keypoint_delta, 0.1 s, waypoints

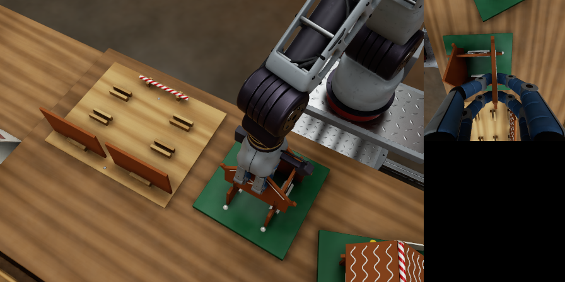R 80 695 315, 0 100 0, -54 0 -84, 1, tips 19 -8 146, 18 9 146, -18 9 145, -18 -7 146. Base. Camera 878, -1 87 49, 100 1 0

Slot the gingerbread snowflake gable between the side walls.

R498525497502499499507500506t500520489i500468481m500471483r500530482 B500500500
